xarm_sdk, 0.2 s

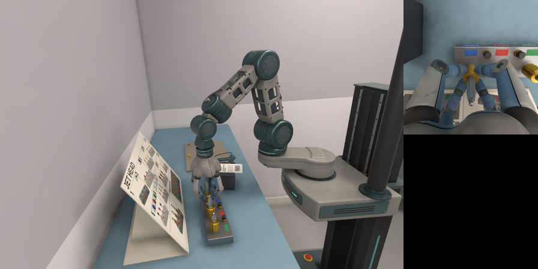R 498 72 72, 1 0 -100, 65 76 1, 24, tips 0 -22 157, 23 0 157, 0 21 157, -20 0 157. Base. Camera 521 764 568, -2 -94 -35, -100 5 -6
arm.set_servo_cartesian([497.5, 71.8, 71.6, 179.7, 0.3, 139.8])
arm.set_gripper_position(127)
arm.move_thumb(0.0, -22.3, 156.7)
arm.move_index(23.0, 0.0, 156.6)
arm.move_middle(0.0, 20.6, 157.1)
arm.move_ring(-20.0, 0.0, 156.9)
base.move(0.0, 0.0, 0.0)

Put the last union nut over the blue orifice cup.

arm.set_servo_cartesian([498.9, 71.9, 69.5, 179.6, 0.3, 139.7])
arm.set_gripper_position(48)
arm.move_thumb(0.0, -8.9, 150.7)
arm.move_index(1.1, -1.0, 144.8)
arm.move_middle(3.0, -1.2, 145.2)
arm.move_ring(0.5, -2.0, 145.9)
base.move(-0.1, 0.0, 0.0)
